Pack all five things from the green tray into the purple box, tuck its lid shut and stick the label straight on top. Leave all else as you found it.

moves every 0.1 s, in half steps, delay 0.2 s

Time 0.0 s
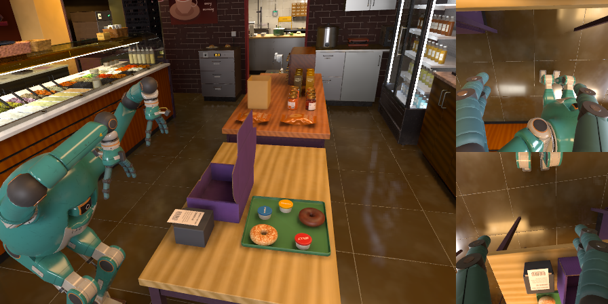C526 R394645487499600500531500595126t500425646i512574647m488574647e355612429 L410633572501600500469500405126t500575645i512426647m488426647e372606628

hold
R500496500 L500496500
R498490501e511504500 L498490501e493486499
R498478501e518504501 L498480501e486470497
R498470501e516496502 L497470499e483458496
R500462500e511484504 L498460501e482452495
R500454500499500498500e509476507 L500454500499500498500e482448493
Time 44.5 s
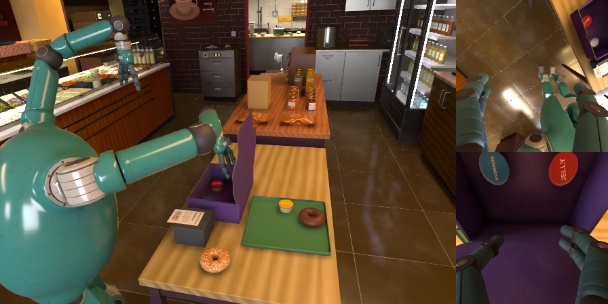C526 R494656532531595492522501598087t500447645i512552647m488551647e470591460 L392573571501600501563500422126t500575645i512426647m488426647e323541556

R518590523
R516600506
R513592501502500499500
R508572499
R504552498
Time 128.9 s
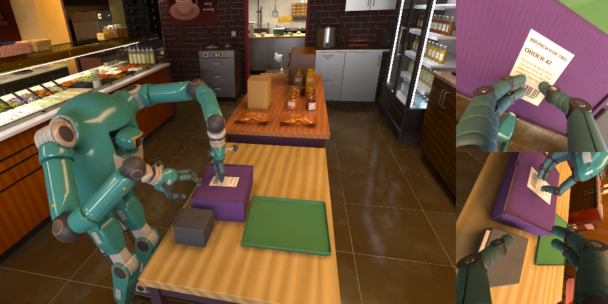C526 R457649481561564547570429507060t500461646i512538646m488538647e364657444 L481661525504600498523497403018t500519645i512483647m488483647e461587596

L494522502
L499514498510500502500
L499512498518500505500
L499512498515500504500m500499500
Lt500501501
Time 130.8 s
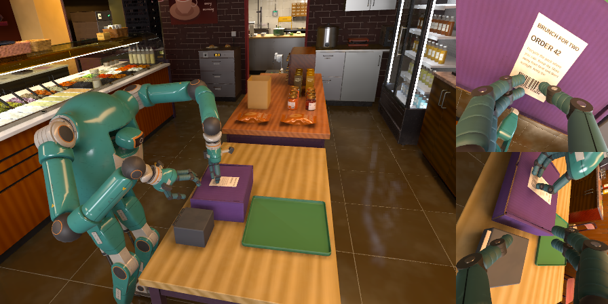C526 R457649481560564547570429507060t500461646i512538646m488538647e364657444 L479661526502600505523504403043t500534646i512473647m488473647e460588594

L513450571494500492500t500498499
L516460591491500489500t500493500m500499500
L516470598491500489500t500494500e492464612
L517474595493500488500
L514478577493500490500
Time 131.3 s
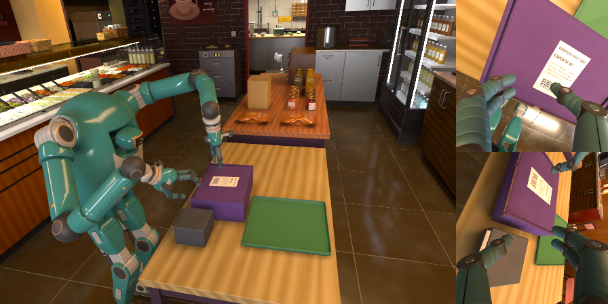C526 R457649481561564547570429507060t500461646i512538646m488538647e364657444 L483650544512599498523495403051t500536646i512467646m488467647e460578617

L509484555495502493500
L505492533498502496500
L504498514499500498500
hold
hold
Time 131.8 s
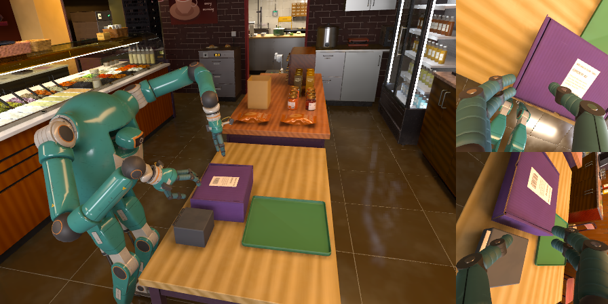C526 R457649481561564547570429507060t500461646i512538646m488538647e364657445 L485646557518598494522490403050t500535646i512467646m488467647e457575632

L499500498
hold
hold
hold
hold
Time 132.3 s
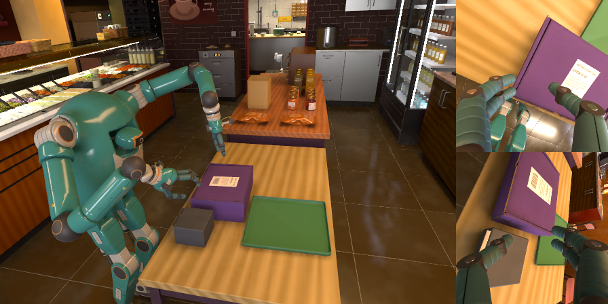C526 R457649481561564547570429507060t500461646i512538646m488538647e364657445 L485646557518598494522490403050t500535646i512467646m488467647e457575632

hold
hold
hold
hold
hold
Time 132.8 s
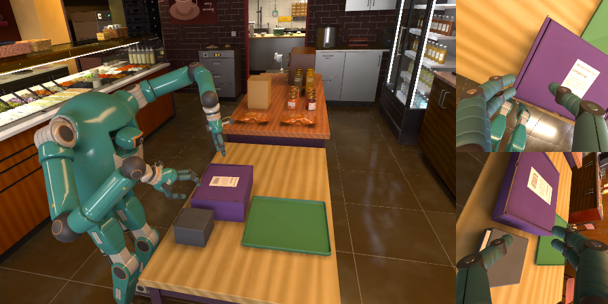C526 R457649481561564547570429507060t500461646i512538646m488538647e364657445 L485646557518598494522490403050t500535646i512467646m488467647e457575632

done
